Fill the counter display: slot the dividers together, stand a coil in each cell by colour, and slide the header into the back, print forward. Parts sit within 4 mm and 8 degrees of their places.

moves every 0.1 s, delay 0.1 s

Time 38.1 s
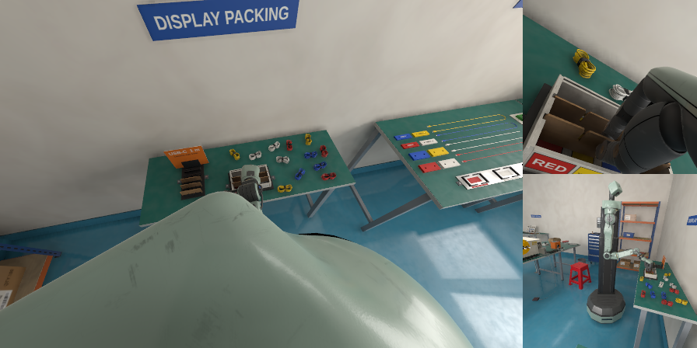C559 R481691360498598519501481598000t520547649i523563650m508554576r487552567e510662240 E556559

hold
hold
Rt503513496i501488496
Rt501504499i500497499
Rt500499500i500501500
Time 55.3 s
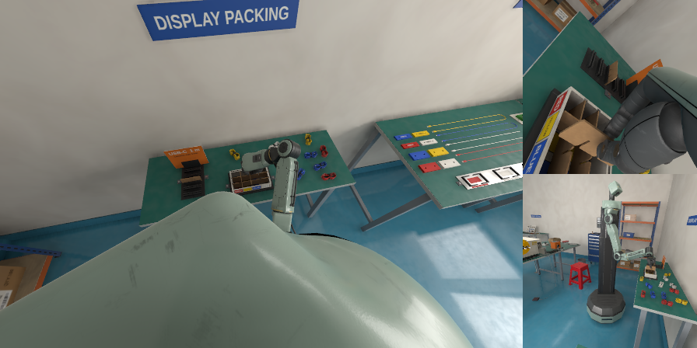C559 R483677365483596522402484494000t519549648i522564650m508554576r486552568e513656279 E556559

hold
hold
R501503500500500501500
R502506501501500502500t503517494
R502507501501500502500
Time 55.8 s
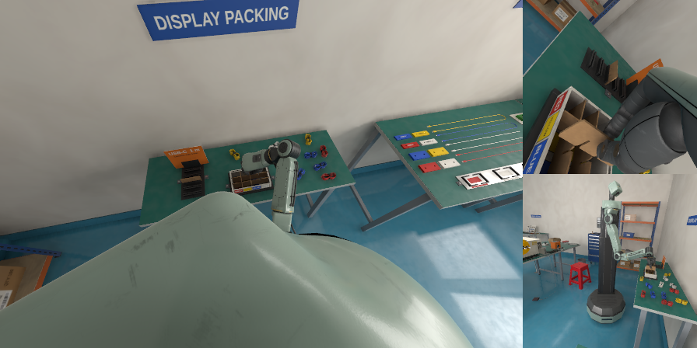C559 R484678365482596522402483494000t519549648i522564650m508554576r486552568e513656278 E556559

R501506501
R500507500
R500508499
R500512500
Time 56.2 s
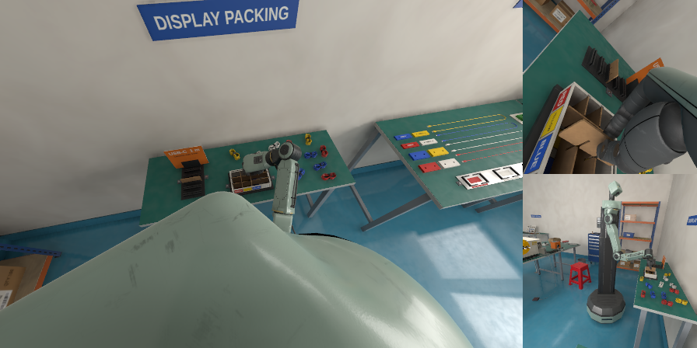C559 R484681365481595523402481494000t519549648i522564650m508554576r486552568e513656277 E556559

R500516500
R500517500
R500515500
R500512500
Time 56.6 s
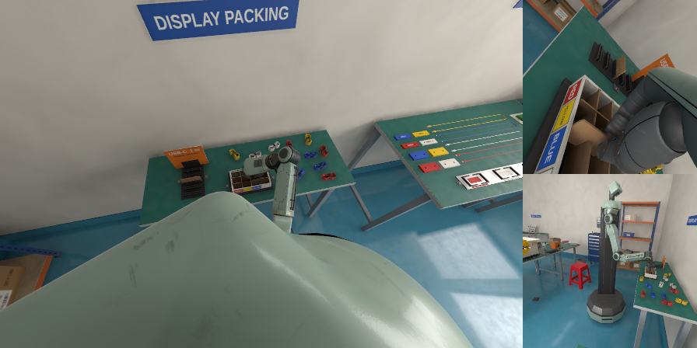C559 R484688365481595523402481494000t519549648i522564650m508554576r486552568e513657276 E556559

R500508500
R500504500
hold
hold
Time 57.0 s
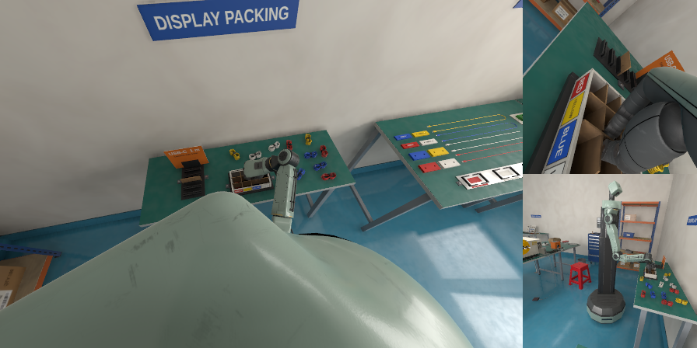C559 R484691365481595523402481494000t519549648i522564650m508554576r486552568e513657275 E556559

Rt502509497i502490497
Rt500501500i500499500
Rt500499500i500501500
hold
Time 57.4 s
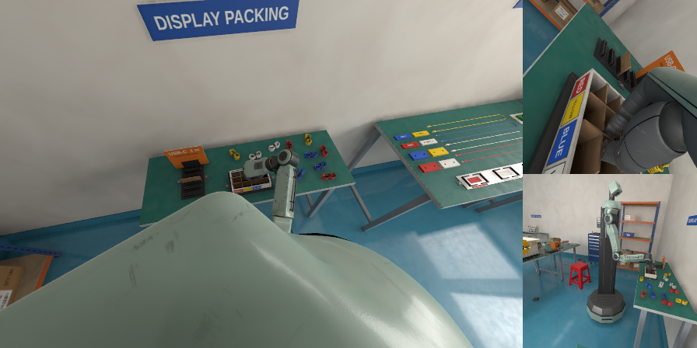C559 R484691365481595523402482494000t519548649i522566651m508554576r486552568e513657275 E556559

Rt500499499i500500499
Ri500501500
Rt500495500i499504500
Rt501492501i499507500m500501504r500498505
